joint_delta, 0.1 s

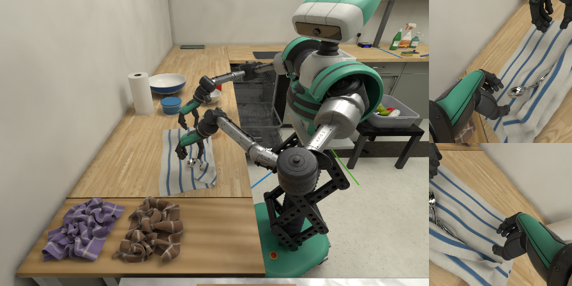R joints 62 40 -67 100 44 -71 45, 538 -104 989, -5 -1 -100, 98 20 -5, 29, tips 15 25 125, 21 68 126, 4 69 126, -13 69 121, -28 71 109. L joints 59 49 -67 110 44 -66 45, 507 126 990, 1 0 -100, -96 27 0, 44, tips 15 -18 124, 21 -76 126, 4 -76 125, -13 -76 121, -27 -79 110. Torso joints 354. Base. Camera 397 856 1557, 2 -82 -57, -100 -2 -1

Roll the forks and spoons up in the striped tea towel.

R500508501503518499479499t499500500i500500500m500500500r500500500l500500500 L506527493502569555396500t500500500i500500500m500500500r500500500l500500500 B500500500
